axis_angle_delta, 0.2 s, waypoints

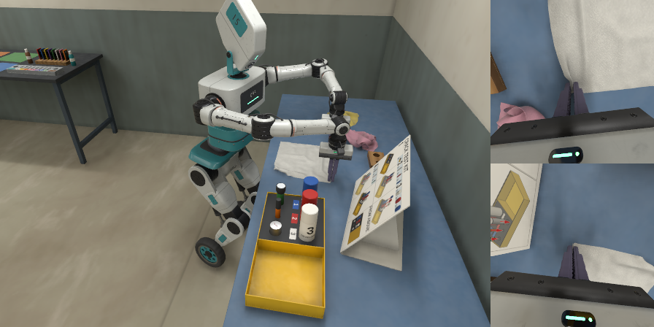R 588 -84 14, -1 3 -100, -95 -32 0, 2. L 504 156 14, 1 -3 -100, -94 -33 0, 8. Base. Camera 886 -1249 888, -44 70 -57, 85 53 -1

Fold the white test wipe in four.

right position: 0.0 0.0 -0.3; rotation: -0.57 -0.40 -0.72 0.1; gripper: 0.4
left position: 0.0 0.1 -0.3; rotation: -0.47 0.16 0.87 0.2; gripper: 0.6
